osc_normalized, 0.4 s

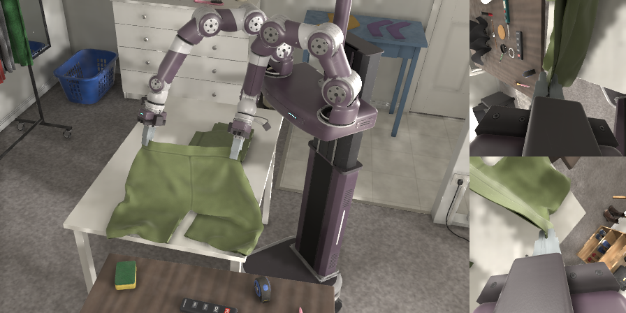R 594 -210 275, 36 17 -92, 90 22 39, 3. L 342 6 271, 47 40 -79, -59 -52 -62, 7. Base. Camera 1026 1189 1264, -40 -70 -59, -88 48 3

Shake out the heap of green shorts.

[0.102, 0.103, 0.002, -0.003, -0.011, -0.012, 1.00, 0.110, 0.113, 0.004, -0.002, -0.009, -0.013, 0.91, -0.111, -0.124, 0.013]
